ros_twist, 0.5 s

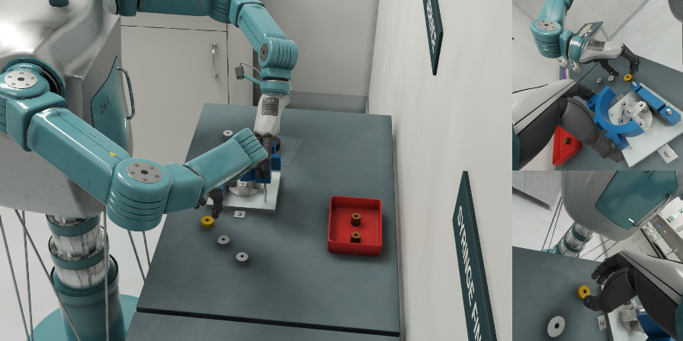R 355 -117 49, 0 0 -100, -76 64 0, 35, tips 15 22 124, 24 72 125, 6 72 125. L 465 0 108, 0 0 -100, 0 100 0, 96, tips 15 14 122, 21 -108 123, 4 -108 124. Base. Camera 600 -1296 1062, -9 79 -61, 99 12 0

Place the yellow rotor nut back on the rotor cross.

right_twist: {linear: {x: -0.001, y: -0.003, z: -0.066}, angular: {x: 0.00, y: 0.00, z: 0.00}}
right_gripper: {position: 0.036}
right_thumb: {thumb_x: 0.000, thumb_y: 0.000, thumb_z: 0.000}
right_index: {index_x: 0.000, index_y: 0.000, index_z: 0.000}
right_middle: {middle_x: 0.000, middle_y: 0.000, middle_z: 0.000}
left_twist: {linear: {x: 0.003, y: 0.004, z: -0.001}, angular: {x: -0.05, y: 0.13, z: 0.00}}
left_gripper: {position: 0.092}
left_thumb: {thumb_x: 0.000, thumb_y: 0.000, thumb_z: 0.000}
left_index: {index_x: 0.000, index_y: 0.000, index_z: 0.000}
left_middle: {middle_x: 0.000, middle_y: 0.000, middle_z: 0.000}
cmd_vel: {linear: {x: 0.000, y: 0.000}, angular: {z: 0.000}}
